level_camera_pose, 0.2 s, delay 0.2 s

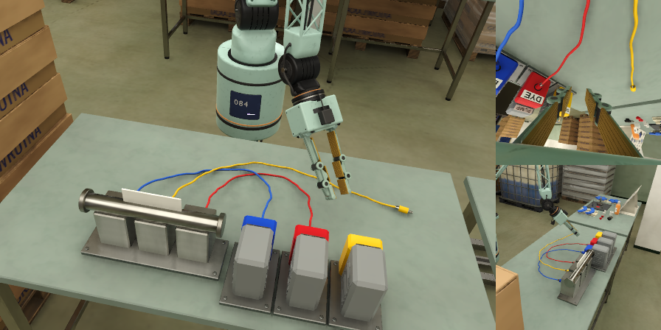R 288 749 806, 34 71 -62, 87 1 50, 39. Camera 866, 4 65 76, 100 -7 0
R572687452534571438587501550039

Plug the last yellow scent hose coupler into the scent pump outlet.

R595688458554569452567500574039
